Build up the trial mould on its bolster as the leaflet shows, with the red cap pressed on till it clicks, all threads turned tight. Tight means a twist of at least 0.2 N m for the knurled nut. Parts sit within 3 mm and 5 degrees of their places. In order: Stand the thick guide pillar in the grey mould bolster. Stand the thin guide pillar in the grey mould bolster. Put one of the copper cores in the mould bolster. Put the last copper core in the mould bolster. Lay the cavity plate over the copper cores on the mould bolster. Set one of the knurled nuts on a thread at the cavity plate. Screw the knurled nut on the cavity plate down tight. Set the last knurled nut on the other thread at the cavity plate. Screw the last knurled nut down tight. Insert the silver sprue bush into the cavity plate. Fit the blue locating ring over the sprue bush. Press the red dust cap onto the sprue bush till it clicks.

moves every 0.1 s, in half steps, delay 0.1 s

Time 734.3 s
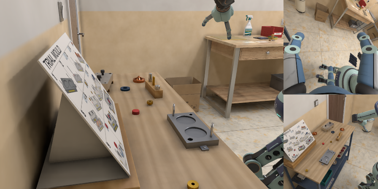C520 R595522549525553581596496473142t500418647i571541647m429541647e658451508

hold
B503500502
B510499507
B520498513
B530497519
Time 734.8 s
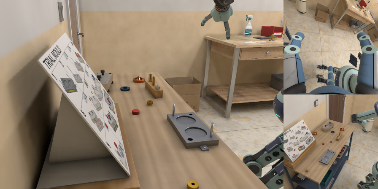C520 R591522549523553582597497475142t500418647i571541647m429541647e654451509

B540496525
B547496531
B554496535
B560496539
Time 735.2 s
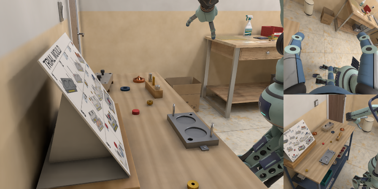C520 R568522546515553583599497484142t500418647i571541647m429541647e634451513

B562496540
B565496542
B567495544
B567495544
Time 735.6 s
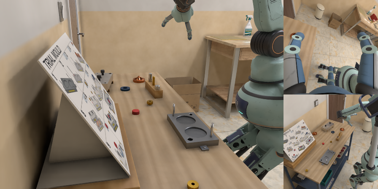C520 R536522539504553585600497497142t500418647i571541647m429541647e607451514

B564496542
B561496539
B555496536
B549496532
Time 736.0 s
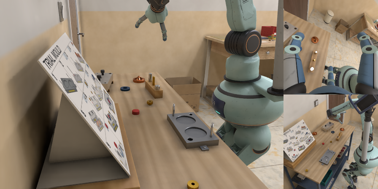C520 R507522528494553585600496509142t500418647i571541647m429541647e580451512

B541497527
B533497522
B523498515
B514499509
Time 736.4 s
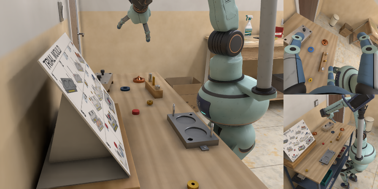C520 R491522521489553584599496516142t500418647i571541647m429541647e566451510

hold
hold
hold
hold
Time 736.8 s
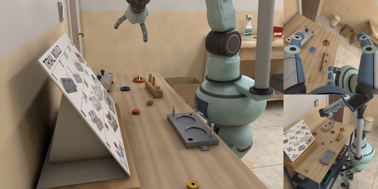C520 R491522520488553584599496516142t500418647i571541647m429541647e565451510

hold
hold
hold
R502500520500506500500t500502500i498499500m502499500
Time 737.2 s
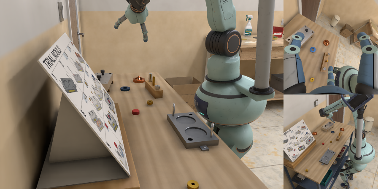C520 R490522520488553584599496516142t500418647i571541647m429541647e565451510

R502502541500512500500t500512500i490494500m510494500
R504506558499518502500i490494500m510494500
R508508566497522503500t500510499i491495499m509495499
R512512570496524505500t500507499i491495499m509495499
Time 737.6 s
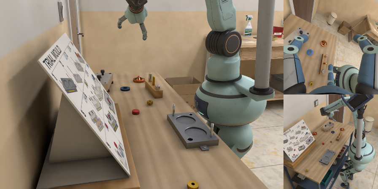C520 R492523532498554584600497504123t500430647i560535647m440535647e564450512

R517516571493524505500t500506500i490495500m510495500
R521520569492524506500t500506500i489494500m511494500
R526524569491526508500t500506500i489494500m511494500
R530530561490528509500t500507500i490494500m510494500
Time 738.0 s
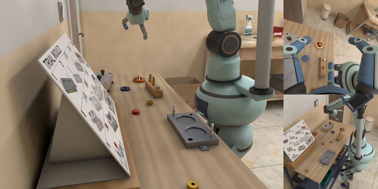C520 R497528547511559580599502485099t500438646i548528647m452528647e565450515

R532534558487528513500t500508500i490494500m510494500
R531534547486526514500t500508500i490494500m510494500
R533536538484526516500t500509500i490494500m510494500
R531538528483526517500t500509500i490494500m510494500
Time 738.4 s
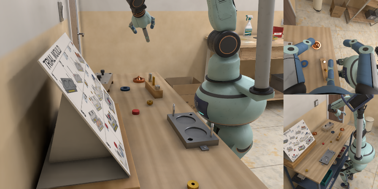C520 R504536558521569570593509464075t500448646i536521647m464521647e567449517

R528538523483526520500t500511500i490494500m510494500
R526536516483526520500t500512500i490494500m510494500
R524534509483524520500t500512500i496497500m504497500
R520536504485524521500t500512500i496497500m504497500
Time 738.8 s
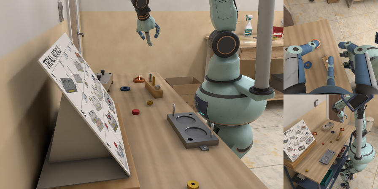C520 R510545562522580556582516445049t500462647i526515647m474515647e570448519

R516534500485524521500t500512500i497498500m503498500
R512532495485524521500t500503499i493496498m507496498
R512530492486522523500t500514495i478488490m522488490
R509528489486522523500t500504499i495497498m505497498
